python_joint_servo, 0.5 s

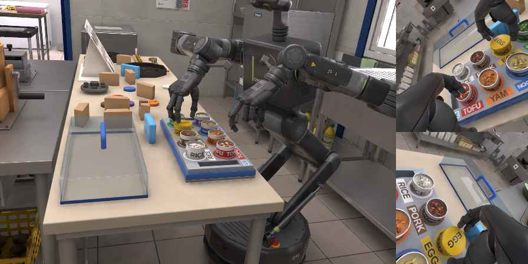R joints 108 0 -88 75 63 -78 66, 580 122 94, 0 0 -100, 98 21 0, 55, tips 15 10 124, 24 80 126, 6 80 125, -10 42 56, -22 42 51. L joints 98 74 -71 117 79 -74 31, 490 312 116, 0 0 -100, -98 22 0, 65, tips 15 -7 124, 24 -87 125, 6 -87 126, -10 -40 66, -22 -39 59. Torso joints 176. Base. Camera 1167 975 457, -56 -74 -37, -81 58 8
right.servo_j([1.876, 0.003, -1.539, 1.317, 1.106, -1.353, 1.160])
right.gripper.move(0.055)
right.move_thumb(0.015, 0.010, 0.124)
right.move_index(0.024, 0.080, 0.126)
right.move_middle(0.006, 0.080, 0.125)
right.move_ring(-0.010, 0.042, 0.056)
right.move_little(-0.022, 0.042, 0.051)
left.servo_j([1.711, 1.297, -1.233, 2.044, 1.377, -1.289, 0.543])
left.gripper.move(0.065)
left.move_thumb(0.015, -0.007, 0.124)
left.move_index(0.024, -0.087, 0.125)
left.move_middle(0.006, -0.087, 0.126)
left.move_ring(-0.010, -0.040, 0.066)
left.move_little(-0.022, -0.039, 0.059)
torso.move(0.176)
base.move(0.000, 0.000, 0.000)

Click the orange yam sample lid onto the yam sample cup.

right.servo_j([1.904, 0.378, -1.480, 1.796, 1.218, -1.308, 0.996])
right.gripper.move(0.066)
right.move_thumb(0.015, 0.006, 0.125)
right.move_index(0.024, 0.088, 0.126)
right.move_middle(0.006, 0.087, 0.125)
right.move_ring(-0.010, 0.040, 0.065)
right.move_little(-0.022, 0.040, 0.057)
left.servo_j([1.724, 1.105, -1.242, 2.098, 1.284, -1.357, 0.746])
left.move_ring(-0.010, -0.040, 0.065)
left.move_little(-0.021, -0.039, 0.060)
